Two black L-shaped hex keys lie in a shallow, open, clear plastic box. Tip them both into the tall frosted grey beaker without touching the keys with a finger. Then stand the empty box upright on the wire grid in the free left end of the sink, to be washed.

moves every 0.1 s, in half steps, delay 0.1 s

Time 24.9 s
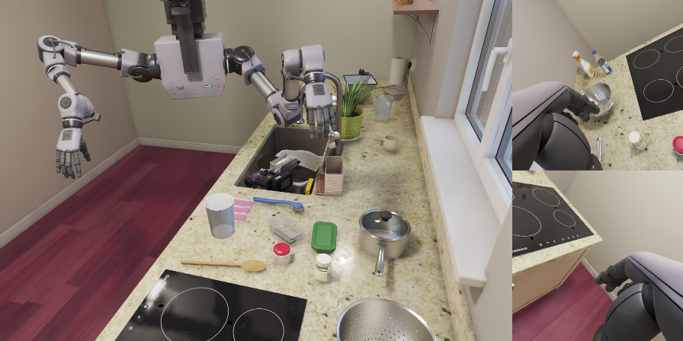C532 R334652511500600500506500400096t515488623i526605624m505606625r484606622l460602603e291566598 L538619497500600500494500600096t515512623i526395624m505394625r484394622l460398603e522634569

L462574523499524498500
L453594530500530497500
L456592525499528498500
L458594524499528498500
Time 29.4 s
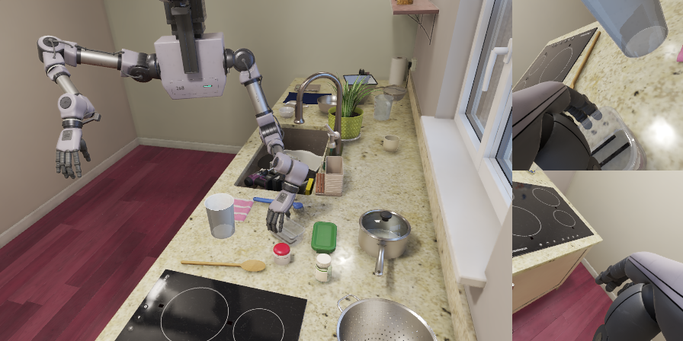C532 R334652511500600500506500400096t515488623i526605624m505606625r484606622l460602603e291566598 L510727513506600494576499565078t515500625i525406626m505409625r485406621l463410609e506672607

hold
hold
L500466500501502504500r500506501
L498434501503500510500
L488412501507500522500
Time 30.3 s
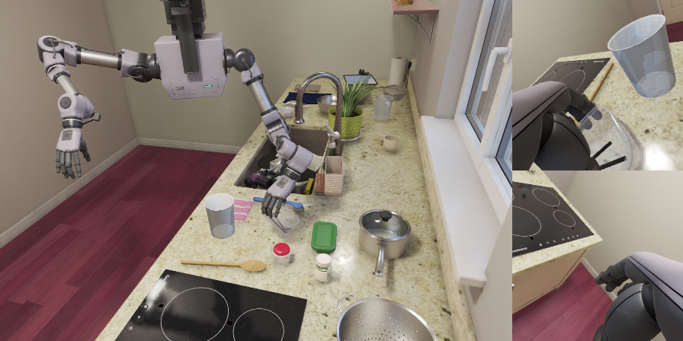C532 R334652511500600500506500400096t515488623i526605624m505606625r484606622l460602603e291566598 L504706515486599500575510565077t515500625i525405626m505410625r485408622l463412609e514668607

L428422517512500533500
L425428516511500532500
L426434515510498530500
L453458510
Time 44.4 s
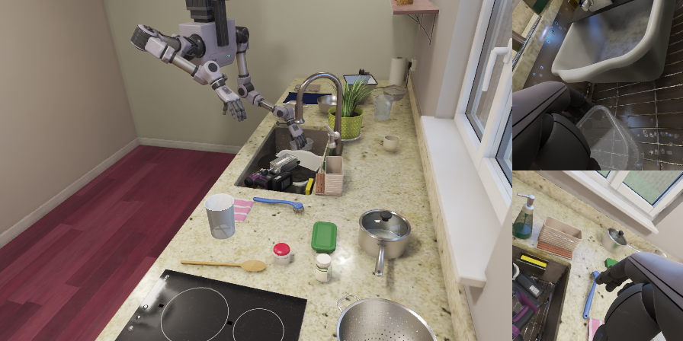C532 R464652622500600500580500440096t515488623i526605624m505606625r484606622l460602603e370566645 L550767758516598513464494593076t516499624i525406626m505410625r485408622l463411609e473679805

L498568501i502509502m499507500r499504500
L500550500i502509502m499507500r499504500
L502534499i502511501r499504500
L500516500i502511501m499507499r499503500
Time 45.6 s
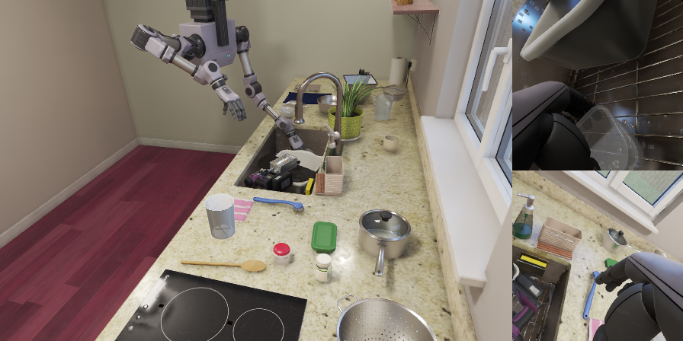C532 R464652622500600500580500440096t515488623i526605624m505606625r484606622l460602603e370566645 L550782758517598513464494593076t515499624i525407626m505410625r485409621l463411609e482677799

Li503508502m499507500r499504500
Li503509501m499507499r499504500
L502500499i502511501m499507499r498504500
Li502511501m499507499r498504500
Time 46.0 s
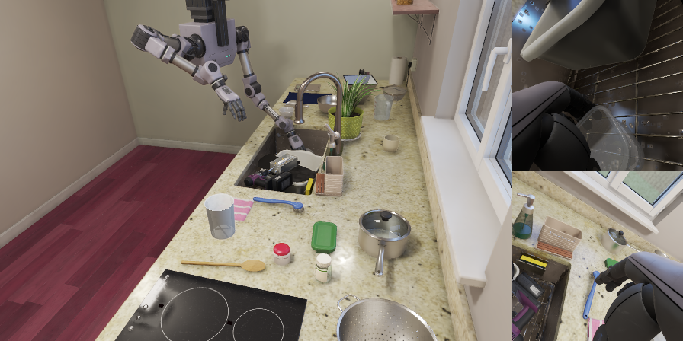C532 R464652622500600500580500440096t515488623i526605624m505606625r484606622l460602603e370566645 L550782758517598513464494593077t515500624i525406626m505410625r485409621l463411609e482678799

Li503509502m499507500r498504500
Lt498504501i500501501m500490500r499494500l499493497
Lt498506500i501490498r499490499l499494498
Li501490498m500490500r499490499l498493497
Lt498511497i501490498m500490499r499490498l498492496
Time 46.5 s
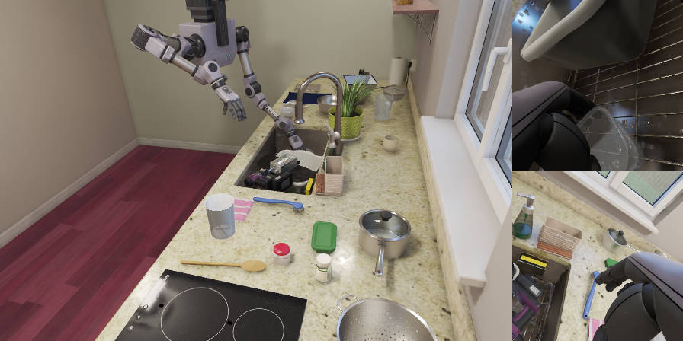C532 R464652622500600500580500440096t515488623i526605624m505606625r484606622l460602603e370566645 L550782758517598513464494593089t514505625i525401625m505402625r485402621l462405607e482678799

Lt498511496i501492497m500490498r499492499
Lt498510497i501492497m500490498l499493496
Lm500493499r500496500l499495497
Lt500501500i500496498r500497500
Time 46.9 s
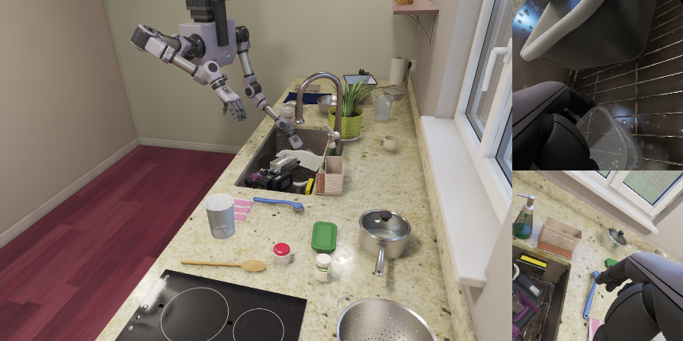C532 R464652622500600500580500440096t515488623i526605624m505606625r484606622l460602603e370566645 L550782758517598513464494593096t512516621i526391623m505391624r484393620l460397603e482678799

Li500497498m500497500r500497500l500499499
Li500498499m500497500r500496499
Li500499500m500497500r500496499
Li500501501m500497500r500496499l500502502
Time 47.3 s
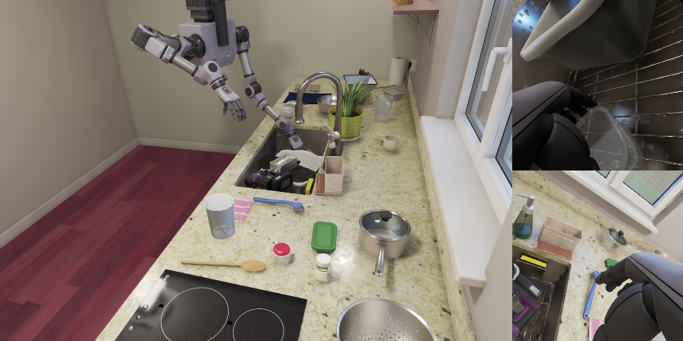C532 R464652622500600500580500440096t515488623i526605624m505606625r484606622l460602603e370566645 L550782758517598513464494593096t512516621i527386621m505386624r483387619l460395601e482678799

Li500499500l501503502
L500490500i500499500l500502501
L500464500m500499500l500499499
L498436501l500499500
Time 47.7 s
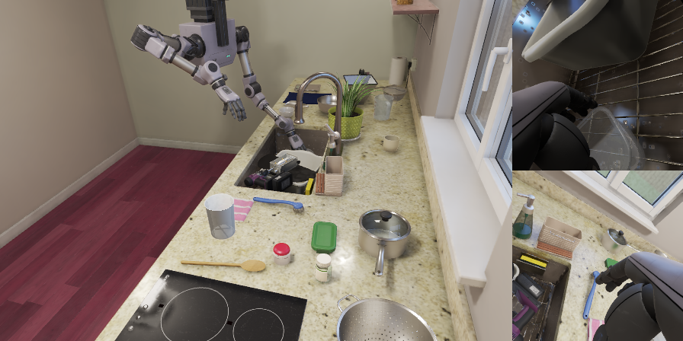C532 R464652622500600500580500440096t515488623i526605624m505606625r484606622l460602603e370566645 L550780758517598513464494593096t512516621i527386621m505384624r483385619l460398603e481678800

L498410501l500501501
L496398501l500501501
L494396502l500498499
L491394502
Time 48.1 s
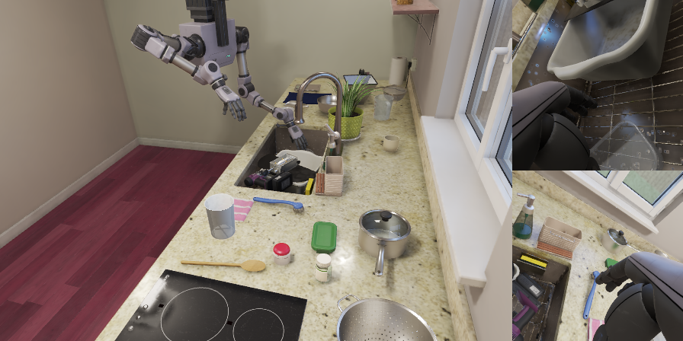C532 R464652622500600500580500440096t515488623i526605624m505606625r484606622l460602603e371566645 L549759758517598513464494593096t512516621i527386621m505383624r483385619l460397603e468680809

L488394504
L484394505500500500500
L478398507
L478414507
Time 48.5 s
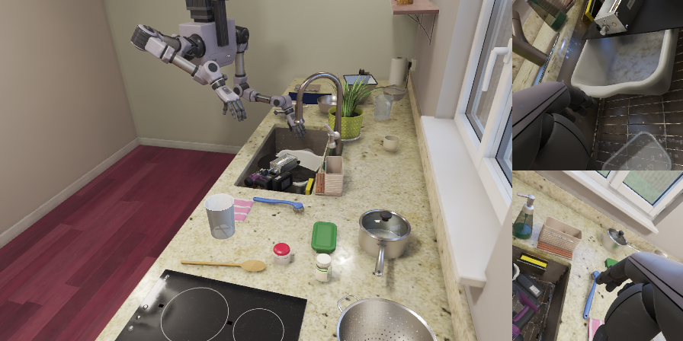C532 R464652622500600500580500440096t515488623i526605624m505606625r484606622l460602603e371566645 L546740759517598513464494593096t512516621i527386621m505383624r483385619l460395601e462680812

L486452505
hold
L500500500
hold
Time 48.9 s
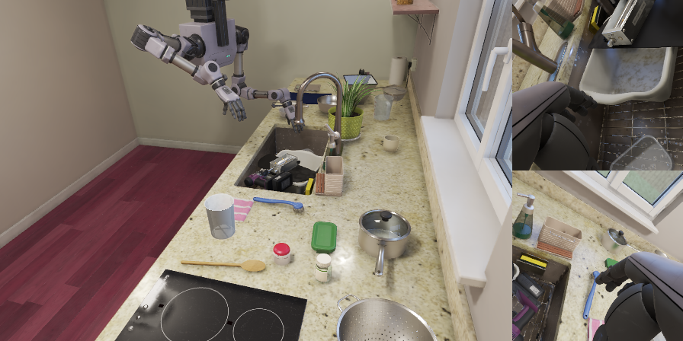C532 R464652622500600500580500440096t515488623i526605624m505606625r484606622l460602603e370566645 L544731760517598513464494593096t512516621i527386621m505383624r483385619l460395601e458679813

hold
hold
hold
hold
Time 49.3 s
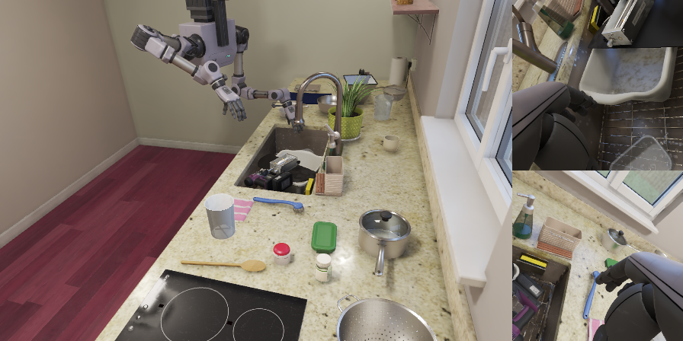C532 R464652622500600500580500440096t515488623i526605624m505606625r484606622l460602603e370566645 L544731760517598513464494593096t512516621i527386621m505383624r483385619l460395601e458679813

hold
hold
hold
hold
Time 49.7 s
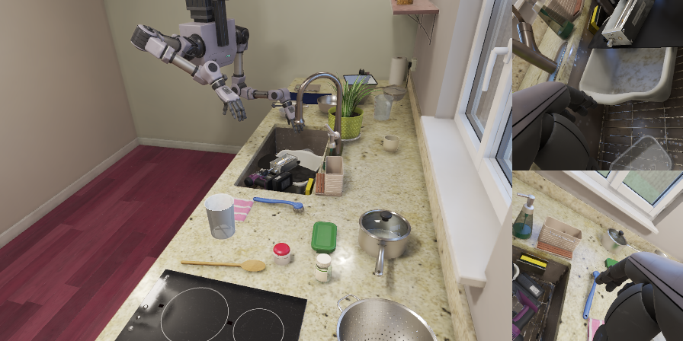C532 R464652622500600500580500440096t515488623i526605624m505606625r484606622l460602603e370566645 L544731760517598513464494593096t512516621i527386621m505383624r483385619l460395601e458679813

done
